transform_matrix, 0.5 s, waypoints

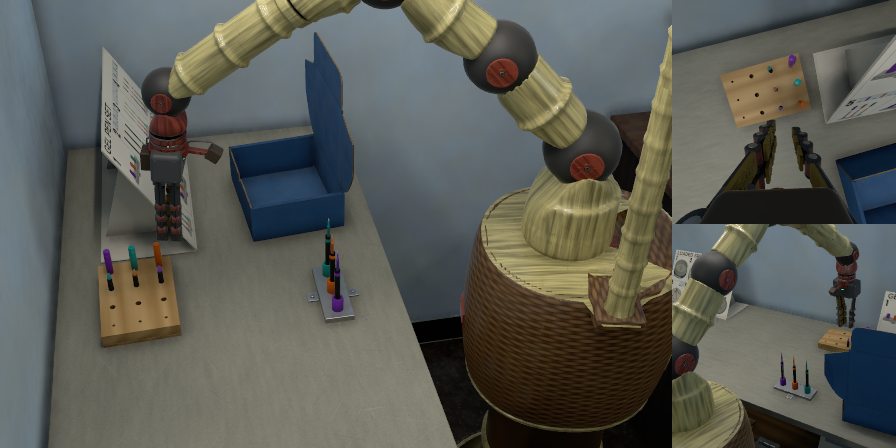R 749 0 160, 8 1 -100, 8 -100 0, 25. Base. Camera 367 1310 1193, 5 -79 -61, -100 -6 0
matrix: 0.994 0.075 0.082 0.749 0.074 -0.997 0.011 0.000 0.083 -0.005 -0.997 0.160; gripper: 0.025
base: 0.000 0.000 0.000

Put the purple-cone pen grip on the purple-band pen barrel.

matrix: 1.000 0.018 0.002 0.781 0.018 -1.000 -0.002 0.010 0.002 0.002 -1.000 0.110
